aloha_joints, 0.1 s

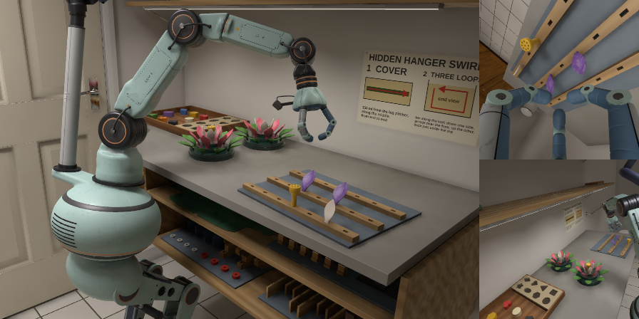R joints 67 23 79 -9 62 -61, 170 -565 174, -20 -32 -93, 98 -5 -20, 24, tips 0 -20 133, 17 10 133, -17 10 133. Torso joints 167. Base. Camera -883 -1067 499, 77 55 -32, 59 -81 2
[1.170, 0.400, 1.371, -0.164, 1.084, -1.066, 0.17, 0.000, -0.020, 0.133, 0.017, 0.010, 0.133, -0.017, 0.010, 0.133, 0.167, 0.000, 0.000, 0.000]

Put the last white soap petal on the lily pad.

[1.266, 0.514, 1.243, -0.131, 1.111, -1.088, 0.17, 0.000, -0.020, 0.133, 0.017, 0.009, 0.133, -0.017, 0.010, 0.133, 0.167, 0.000, 0.000, 0.000]
